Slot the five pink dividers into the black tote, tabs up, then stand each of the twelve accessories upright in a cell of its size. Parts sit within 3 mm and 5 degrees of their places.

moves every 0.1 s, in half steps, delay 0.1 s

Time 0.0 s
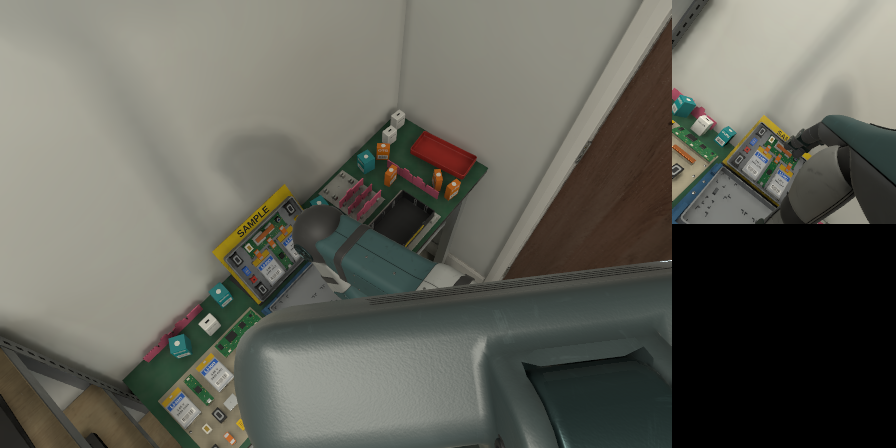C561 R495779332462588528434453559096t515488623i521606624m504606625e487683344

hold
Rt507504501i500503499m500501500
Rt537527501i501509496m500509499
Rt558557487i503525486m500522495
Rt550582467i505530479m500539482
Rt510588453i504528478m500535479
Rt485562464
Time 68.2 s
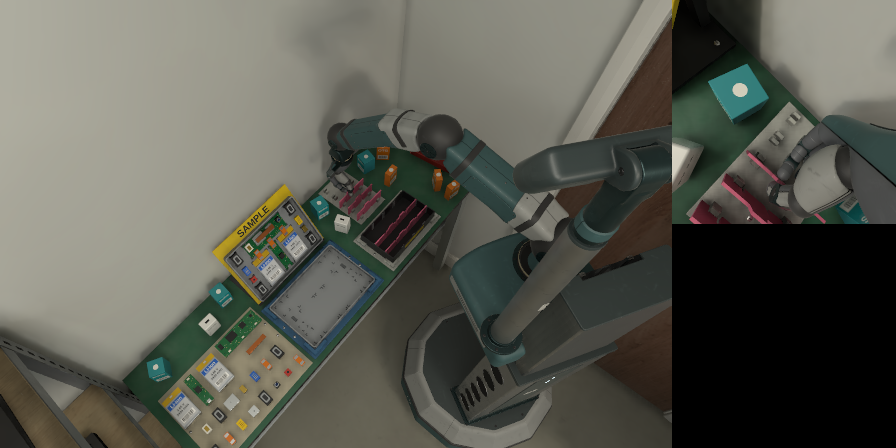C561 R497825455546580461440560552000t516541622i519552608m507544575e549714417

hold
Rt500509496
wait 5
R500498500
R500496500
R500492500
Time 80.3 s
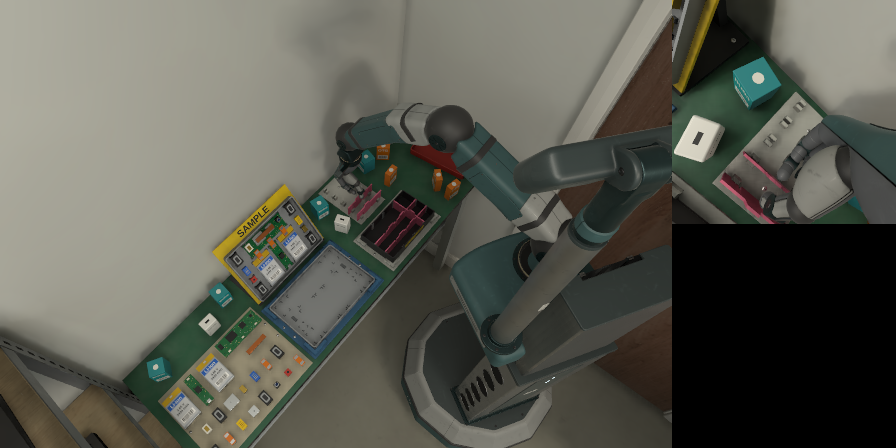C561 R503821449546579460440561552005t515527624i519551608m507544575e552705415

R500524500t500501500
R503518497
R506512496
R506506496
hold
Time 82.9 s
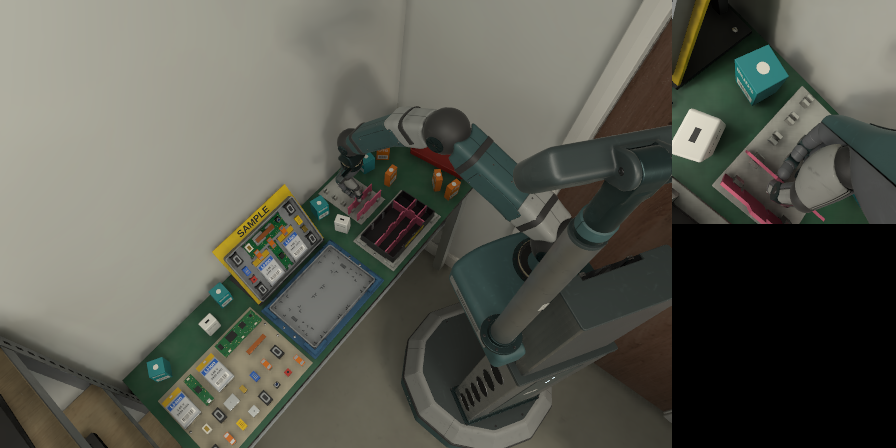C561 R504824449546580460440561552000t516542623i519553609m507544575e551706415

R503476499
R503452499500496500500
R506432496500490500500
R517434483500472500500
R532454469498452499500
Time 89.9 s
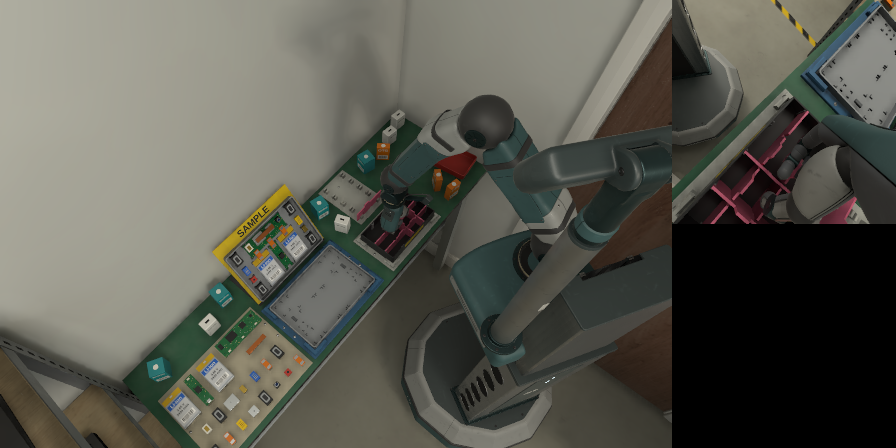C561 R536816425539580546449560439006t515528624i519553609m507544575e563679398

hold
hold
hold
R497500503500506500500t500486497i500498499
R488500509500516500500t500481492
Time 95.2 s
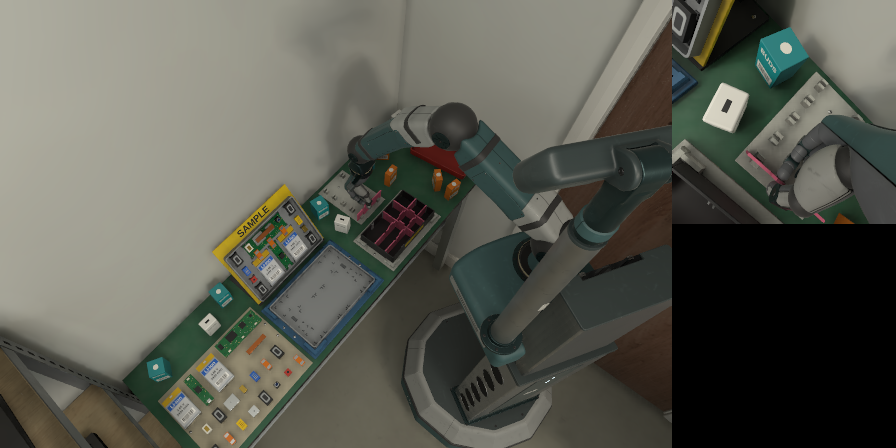C561 R511825443546580460440560552000t516541622i519552608m507544575e553701413

Rt501508497
Rt500508497
hold
Rt500508497
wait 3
R500500500
R500498500
R500496500
R500492500
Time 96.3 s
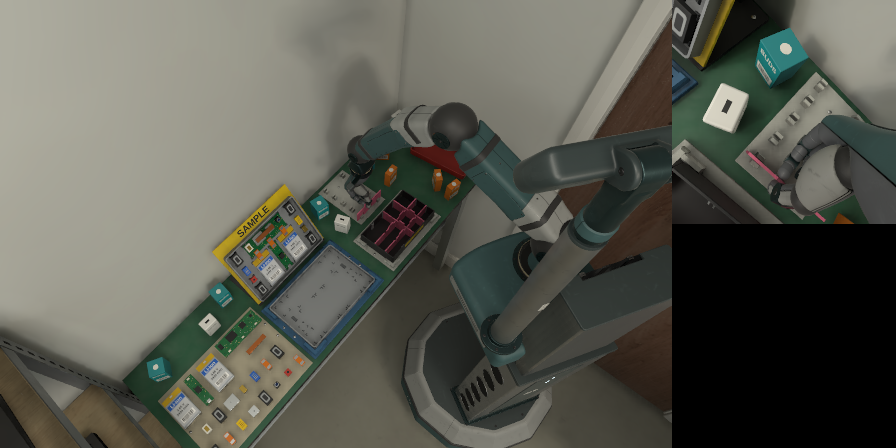C561 R511825443546580460440560552000t515542622i519553608m507544575e553701413

R500486500
R500478500
R501456498500498500500
R504434495500492500500
R509432482500476500500
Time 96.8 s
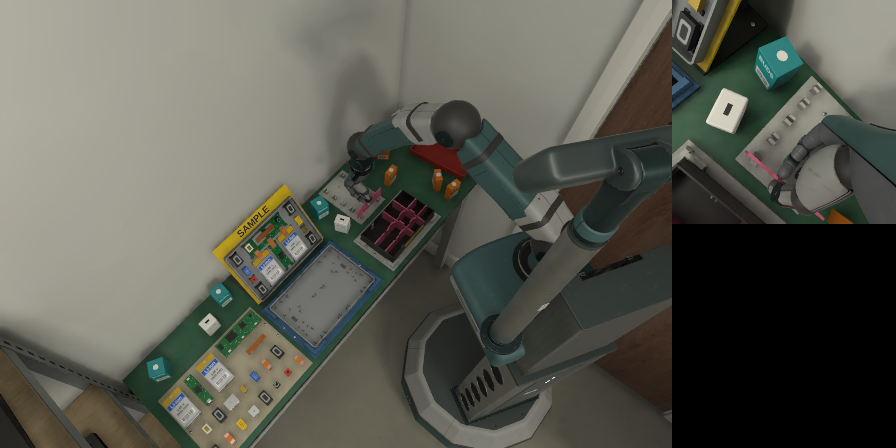C561 R511818443546580461439560552000t515542622i519553608m507544575e556695411

R514444467498454499500
R521468452497430497500
R528486440497414497500
R530498432495406496500
R533500431495402496500
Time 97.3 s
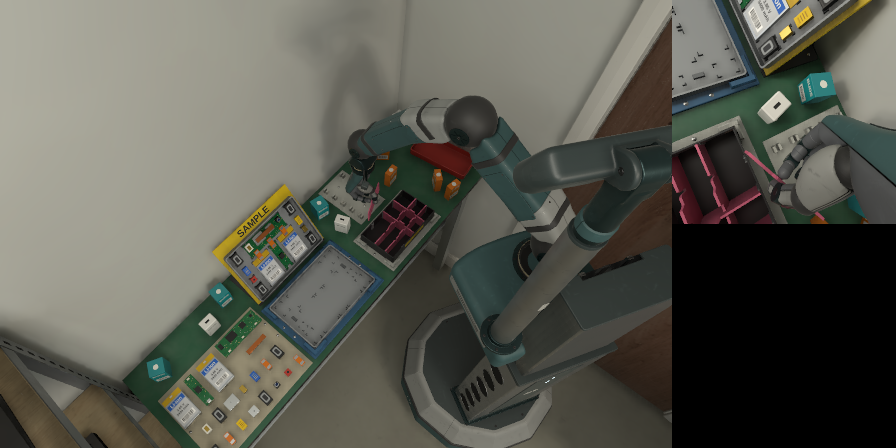C561 R516808433561579490422561511000t515542622i519553608m507544575e559685401

R535500432494400498500
R536500434494404498500
R535502442494414498500
R529508453496426499500
R519516471496452499500
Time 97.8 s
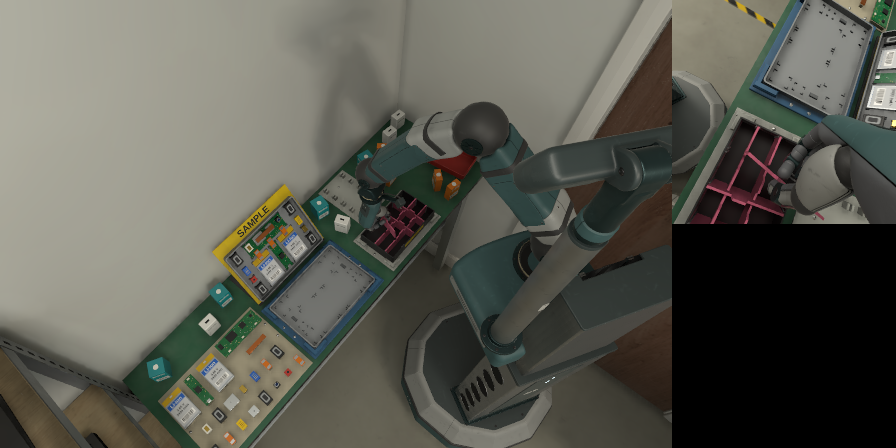C561 R525808418550578536441562448000t515542622i519553608m507544575e561678391

R509520486498476499500
R503514497
hold
hold
R503506503
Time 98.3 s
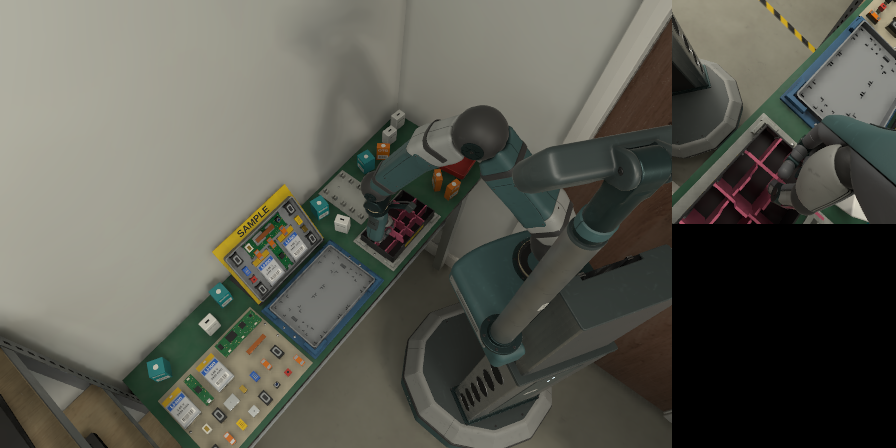C561 R526811415544579543451561438000t515542622i519553608m507544575e559679391

R505512504501502503500
R503512503
R502508501
R500506500
R500508500
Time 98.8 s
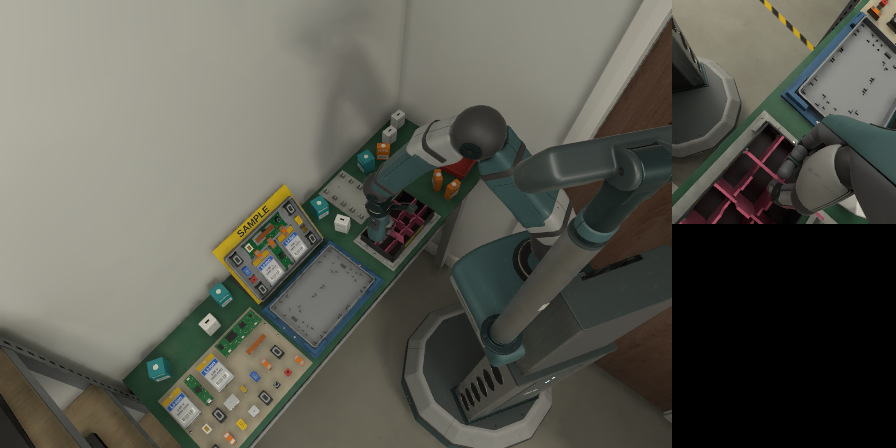C561 R527814415543579544450561439000t515542622i519553608m507544575e559680392

R502508501
R502506501
R500504500
hold
hold
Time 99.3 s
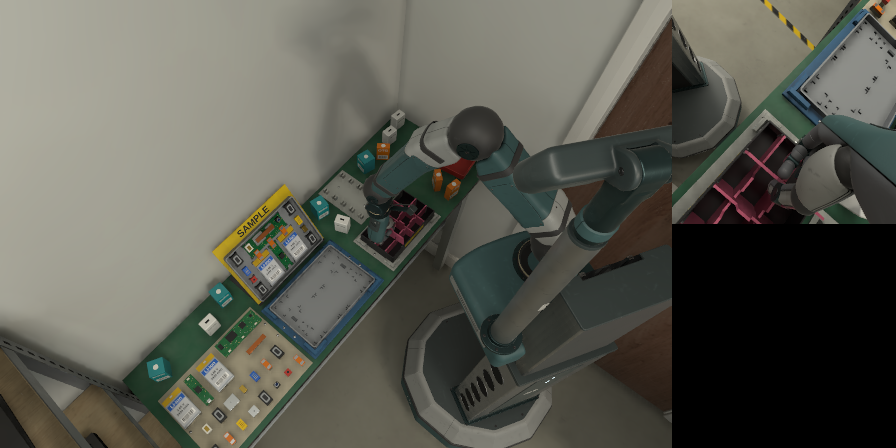C561 R527815416543579543450561439000t515542622i519553608m507544575e558681392

R499502502
R499504502
R500508500
R500510500
R500510500
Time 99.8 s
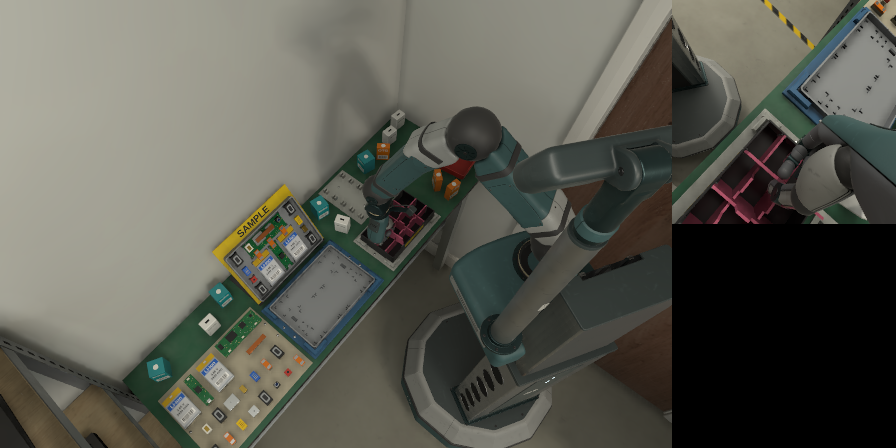C561 R527817416543579543450561439000t515542622i519553608m507544575e557682393

R500508500
hold
hold
hold
R502504501501500503500
R504510501502500505500
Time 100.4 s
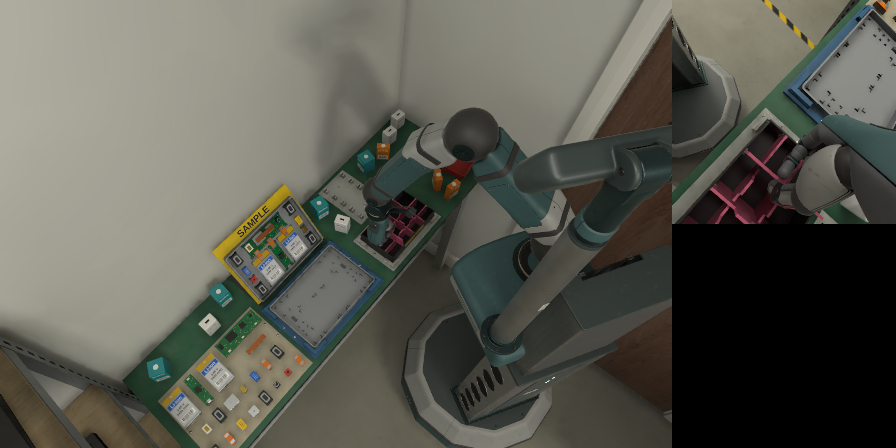C561 R527818416543579544450561439000t515542622i519553608m507544575e556683393

R504514501502500505500
R504516499
R502516501501500503500
R502516501501498503500
R502512501
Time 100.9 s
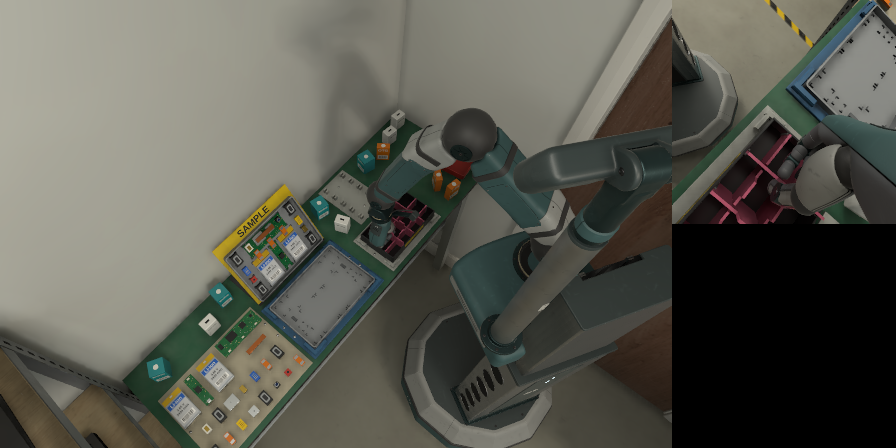C561 R528822416540580545448560440000t515542622i519553608m507544575e555684394

R500508500
R500504500
hold
Rt505507498i500498500
hold
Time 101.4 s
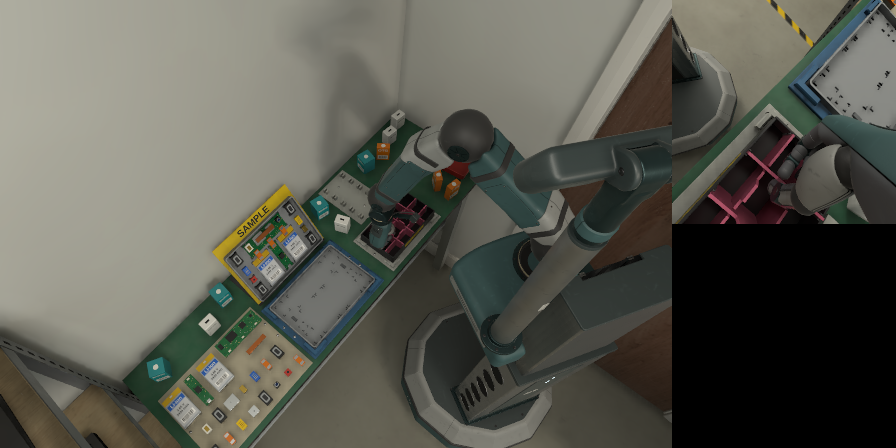C561 R528823416540580545448560440000t516542622i519553609m507544575e555685394

Rt504496500i500499500
Rt503497499
hold
Rt501498499i500501500
Rt501498499
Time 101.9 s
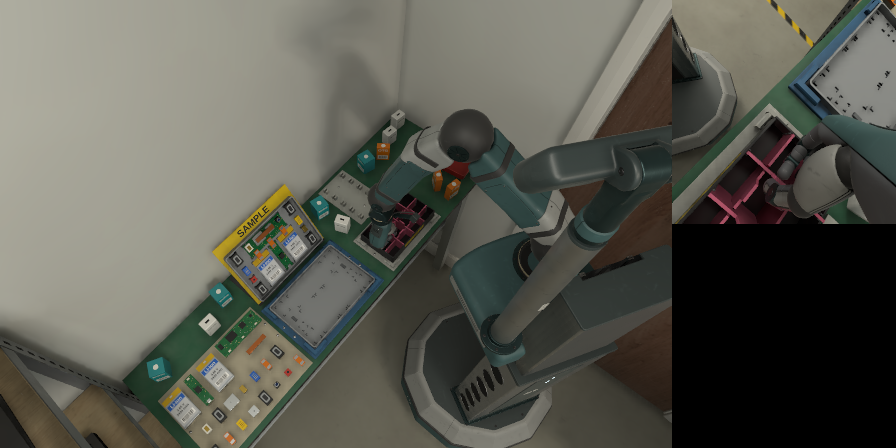C561 R528823416540580545448560439000t520539621i519553609m507544575e555685394

Rt501495500
Rt500493501
Rt498491502
Rt498493502
hold
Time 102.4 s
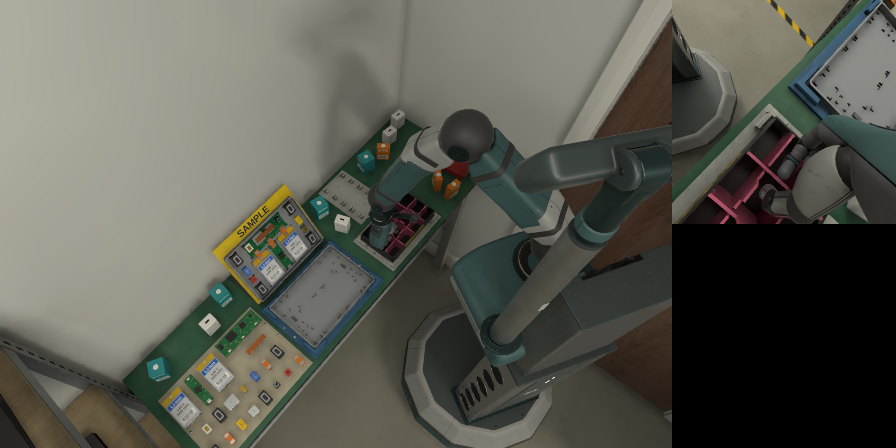C561 R528823416540580545448560439004t519530623i519554609m507544575e555685394

hold
R491484501500498500500t499499500
R479466505500494500500
R462442512500486500500t499499500
R453432519500482500500t499500500
